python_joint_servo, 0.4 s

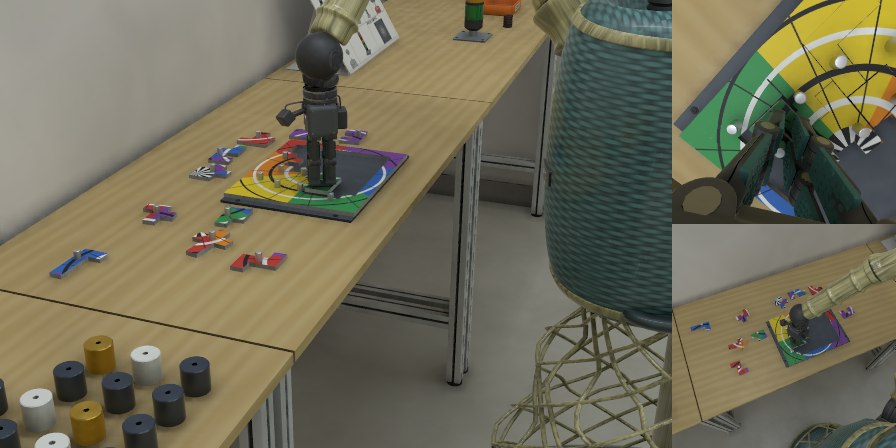R joints 146 30 19 127 -58 -42 40, 584 -230 46, 0 1 -100, 18 -98 -1, 11. Torso joints 533. Base. Camera 484 1478 747, 4 -90 -43, -100 -4 -1
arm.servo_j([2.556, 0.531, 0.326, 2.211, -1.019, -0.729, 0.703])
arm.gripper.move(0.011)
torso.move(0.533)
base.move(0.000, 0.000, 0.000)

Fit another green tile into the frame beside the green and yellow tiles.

arm.servo_j([2.552, 0.530, 0.324, 2.209, -1.021, -0.725, 0.703])
arm.gripper.move(0.007)
